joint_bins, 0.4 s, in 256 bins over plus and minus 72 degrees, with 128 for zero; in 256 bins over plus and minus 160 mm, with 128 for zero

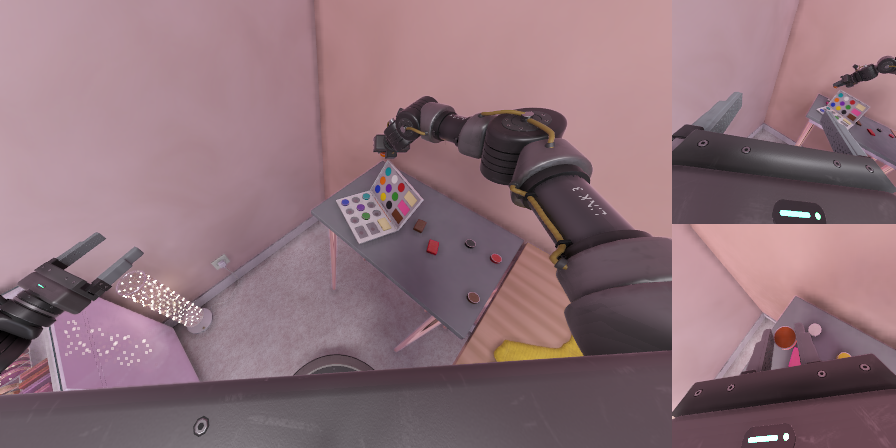R joints 88 15 -107 50 -41 -18 -52, 833 -225 156, 69 -4 -72, -7 -100 0, 30. L joints -27 30 56 132 -54 9 -116, 392 436 255, 91 -41 -7, -40 -91 9, 110. Torso joints 739. Camera 125 -4 647, 61 -3 -79, -6 -100 0

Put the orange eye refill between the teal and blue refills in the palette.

121 116 131 131 123 111 142 46 128 128 128 128 128 128 128 255 128
